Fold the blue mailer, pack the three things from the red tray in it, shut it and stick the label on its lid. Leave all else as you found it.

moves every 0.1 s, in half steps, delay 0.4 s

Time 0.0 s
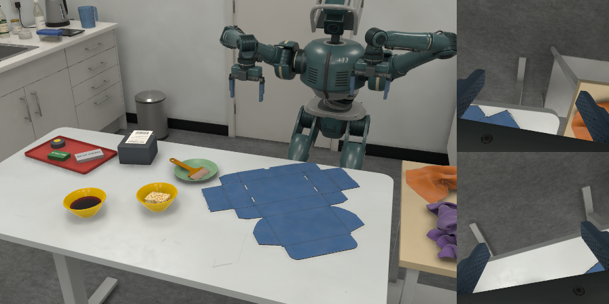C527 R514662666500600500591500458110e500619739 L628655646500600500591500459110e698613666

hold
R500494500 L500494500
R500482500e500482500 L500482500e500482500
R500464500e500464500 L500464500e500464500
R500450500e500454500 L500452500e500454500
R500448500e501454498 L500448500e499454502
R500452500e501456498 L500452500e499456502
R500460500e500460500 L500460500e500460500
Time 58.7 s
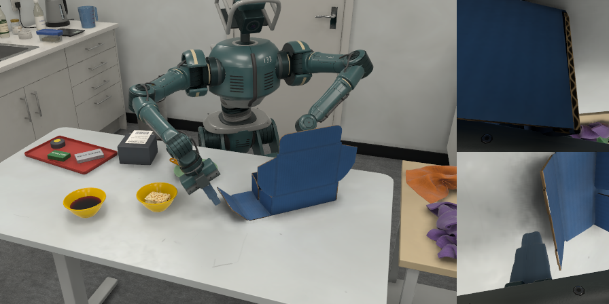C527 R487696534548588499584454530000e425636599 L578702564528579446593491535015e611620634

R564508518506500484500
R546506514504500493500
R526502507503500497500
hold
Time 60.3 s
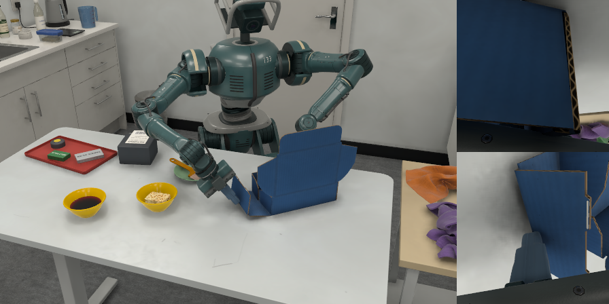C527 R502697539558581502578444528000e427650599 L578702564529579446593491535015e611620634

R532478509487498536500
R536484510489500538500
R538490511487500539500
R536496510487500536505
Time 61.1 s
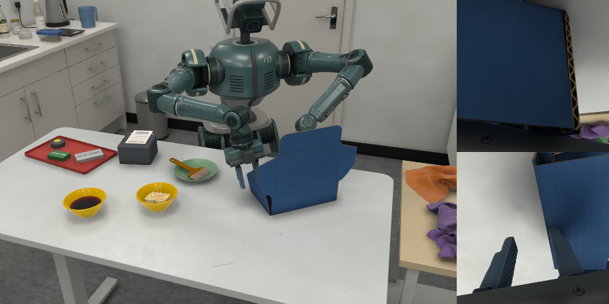C527 R513685543515598486594491534044e442634593 L578702564529579446593491535015e611620634

R504528498492500501500
R507508498483500498500
R523502501477500496500
R538506501474500493496
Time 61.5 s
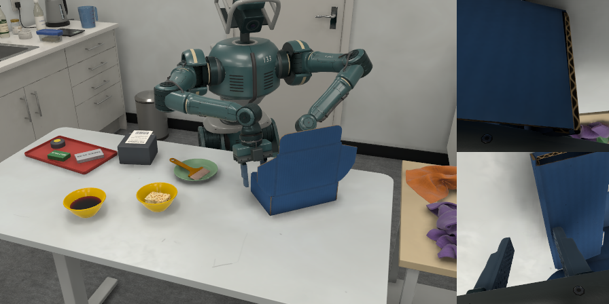C527 R516686544508598482594498534049e448632592 L578702564529579446593491536015e610620634

R534524495474500491500
R520542489474500491487
R507548485474500496500
R504554483472500502482
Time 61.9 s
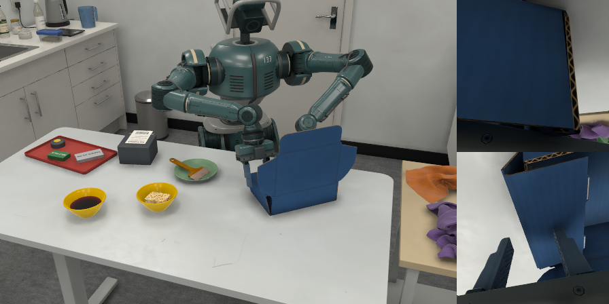C527 R520687545511595470594500534050e446631592 L578702564529579446593491536015e611620634

R497546479471500506500
R496532483474498506490
R495524488483498504490
R495520490
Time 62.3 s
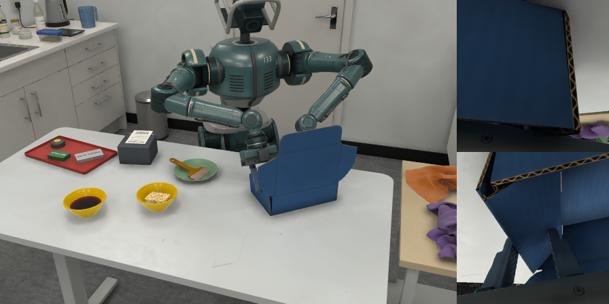C527 R524693544516586451594502534032e445634592 L578702564529579446593491536015e610620634

R497516495500500500497
hold
hold
hold
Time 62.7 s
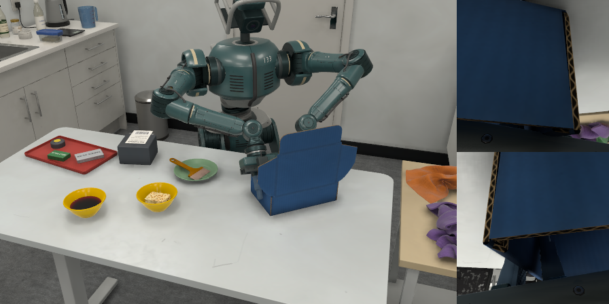C527 R523698541514577438593510534015e445637592 L578702564529579446593491536015e611620634

R501520496
R501534496
R500540497
R500548497
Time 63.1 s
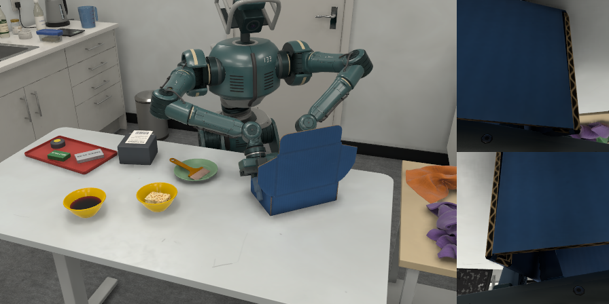C527 R523698541515577438593510534014e444638592 L578702564529579446593491536015e611620634

R500548497
hold
hold
R500542494
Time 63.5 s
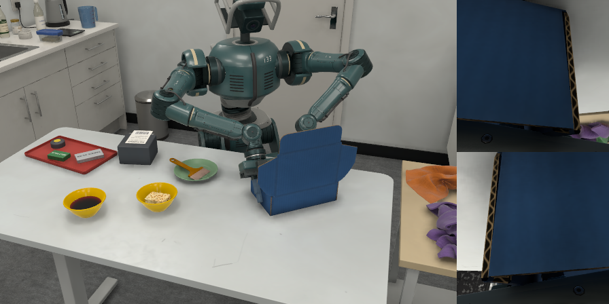C527 R523700541515577438594509534015e445639592 L578702564529579446593491536015e610620634

hold
hold
R500516494494500500517 L504514498495500496517
R501490493 L504490498
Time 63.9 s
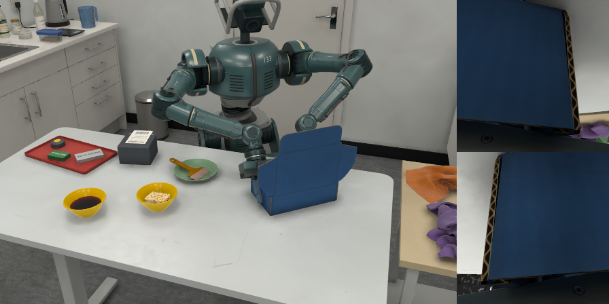C527 R523701542514578440594509534015e445639592 L578702564529579446593491536015e610620634

R501462493 L504460495
R500436494 L501436496493500496500
R498428499 L500426500
R498430499497500500540 L500428500498500499513
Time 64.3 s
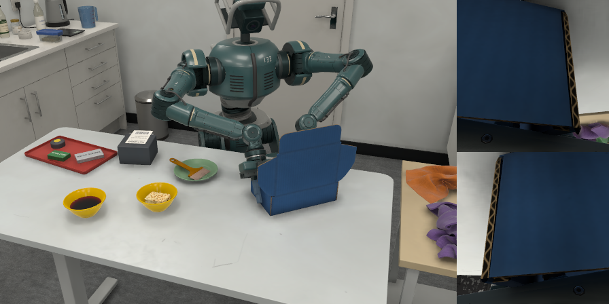C527 R523701542514579441593509534021e445639592 L578702564529580447593490536025e611620634

R485424505502506501540 L506424502499494504500
R466420515503516500540 L509422508501486511500
R442444527506526500540 L514442512501478517500
R426474537508532499540 L517472514501472520500
